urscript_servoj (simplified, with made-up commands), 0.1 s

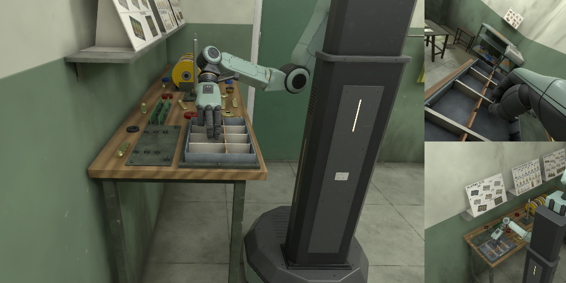R joints -105 19 91 42 -94 -63, -198 466 34, -12 -2 -99, -99 5 12, 0, tips 20 46 149, 30 64 150, 9 65 149, -13 52 67. Torso joints 676. Base. Camera -1053 483 407, 90 -2 -43, -1 -100 2
servoj([-1.8289, 0.3281, 1.5953, 0.7334, -1.6417, -1.0926])
rq_move(255)
set_thumb([0.020, 0.046, 0.149])
set_index([0.030, 0.064, 0.150])
set_middle([0.009, 0.065, 0.149])
set_ring([-0.013, 0.052, 0.067])
set_torso([0.676])
set_base([0.000, 0.000, 0.0000])

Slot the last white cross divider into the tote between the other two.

servoj([-1.8288, 0.3286, 1.5943, 0.7337, -1.6420, -1.0925])
rq_move(254)
set_thumb([0.019, 0.046, 0.148])
set_index([0.029, 0.064, 0.150])
set_middle([0.008, 0.066, 0.149])
